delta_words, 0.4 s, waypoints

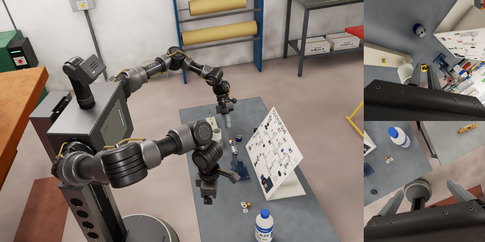R -6 892 714, 0 100 0, -17 0 -99, 110. L 114 1122 1386, 6 77 -63, 48 -58 -66, 17. Base. Camera 1967, -7 61 79, 99 12 0

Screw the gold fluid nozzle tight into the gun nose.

R right 0 L right 10 up 19 near 53 tipnear 19 cw 12 tipright 16 close 6 B500500500
